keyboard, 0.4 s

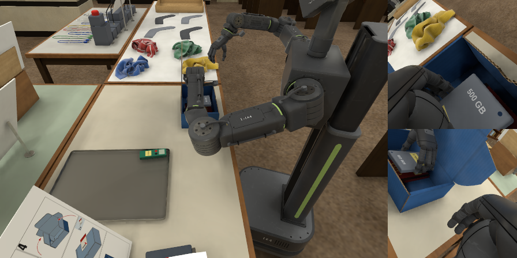R 132 485 1123, 5 100 -7, -90 1 -44, 44, tips 13 11 104, 18 68 105, 3 68 105, -11 69 102, -23 70 92. L 32 576 885, 9 100 1, 6 1 -100, 71, tips 13 6 105, 17 -78 107, 4 -77 106, -10 -77 102, -24 -88 86. Base. Camera 642, 1 65 76, 100 -1 0

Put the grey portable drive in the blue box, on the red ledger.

L> f14 x15
